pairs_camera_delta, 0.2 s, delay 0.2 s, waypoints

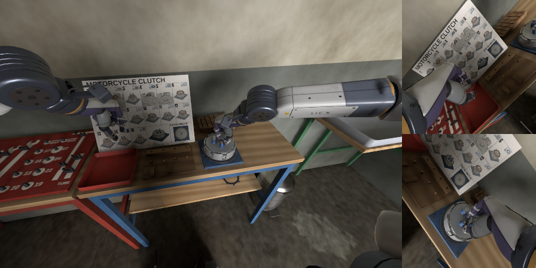R 82 22 540, 1 76 65, -58 -53 62, 9, tips 15 30 125, 15 64 126, 6 44 74, -10 40 66, -22 39 59. L -252 -5 425, 0 76 66, -9 65 -75, 11, tips 15 -28 124, 15 -66 126, 7 -43 74, -10 -40 66, -22 -39 59. Base. Camera 1307, 0 -76 -65

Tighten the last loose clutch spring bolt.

R: position x=+0 y=-1 z=+2 rotation rx=-0.4 ry=-9.7 rz=-7.7 grip=-1 thumb thumb_x=+0 thumb_y=+0 thumb_z=+0 index index_x=-1 index_y=+1 index_z=+0 middle middle_x=+0 middle_y=+0 middle_z=+0 ring ring_x=+0 ring_y=+0 ring_z=+0 little little_x=+1 little_y=+0 little_z=-1 | L: position x=+0 y=-1 z=+0 rotation rx=-0.2 ry=+0.2 rz=+0.0 grip=+1 thumb thumb_x=+0 thumb_y=+1 thumb_z=+0 index index_x=+0 index_y=+0 index_z=+0 middle middle_x=+0 middle_y=+0 middle_z=-1 ring ring_x=+0 ring_y=+0 ring_z=-1 little little_x=+1 little_y=+0 little_z=+0 | base forward=-1 left=+0 turn_left=+0.0
